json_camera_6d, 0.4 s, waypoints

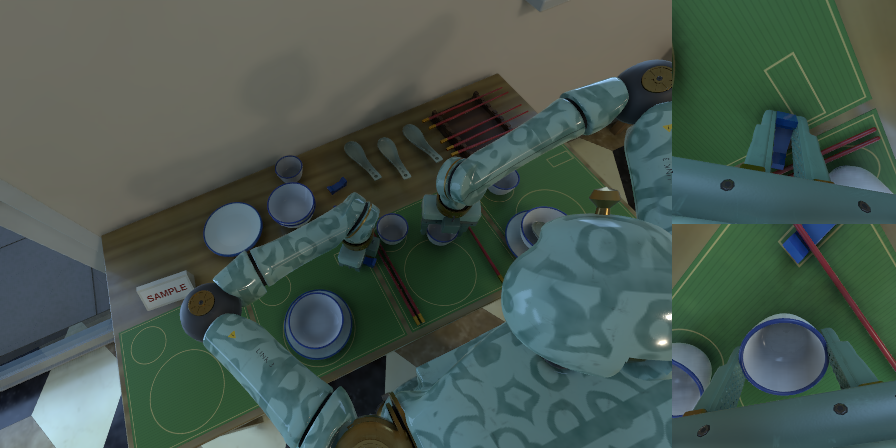R 245 14 803, 9 44 90, 99 5 -13, 70. L 54 80 817, 9 44 89, 34 -86 39, 17. Base. Camera 784, -9 -44 -89
{"right": {"position": [0.245, 0.014, 0.803], "rotation": [0.104, -0.899, 0.426, 0.990, 0.054, -0.128], "gripper": 0.070}, "left": {"position": [0.054, 0.080, 0.817], "rotation": [-0.935, -0.270, 0.231, 0.343, -0.856, 0.388], "gripper": 0.017}, "base": [0.000, 0.000, 0.000]}

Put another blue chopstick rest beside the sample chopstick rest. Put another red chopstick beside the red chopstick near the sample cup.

{"right": {"position": [0.245, 0.008, 0.798], "rotation": [0.104, -0.899, 0.427, 0.991, 0.058, -0.119], "gripper": 0.060}, "left": {"position": [0.054, 0.076, 0.810], "rotation": [-0.935, -0.269, 0.231, 0.343, -0.856, 0.388], "gripper": 0.000}, "base": [0.000, 0.000, 0.000]}
